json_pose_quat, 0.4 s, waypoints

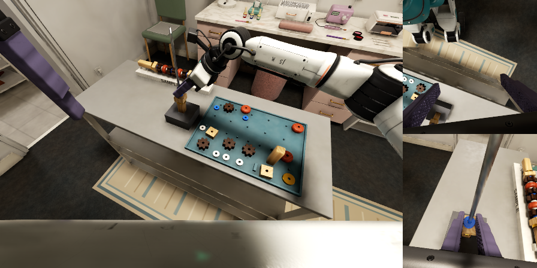R 585 83 895, 23 63 -74, 94 -35 0, 23. L 300 270 1084, 0 0 -100, -11 99 0, 128. Camera 142 0 1257, 57 0 -82, 0 -100 0
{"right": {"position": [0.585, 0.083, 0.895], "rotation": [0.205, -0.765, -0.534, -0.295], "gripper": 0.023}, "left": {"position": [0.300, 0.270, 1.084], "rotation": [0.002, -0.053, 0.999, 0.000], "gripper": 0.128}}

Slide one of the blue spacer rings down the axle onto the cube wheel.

{"right": {"position": [0.585, 0.083, 0.890], "rotation": [0.204, -0.766, -0.534, -0.294], "gripper": 0.034}}
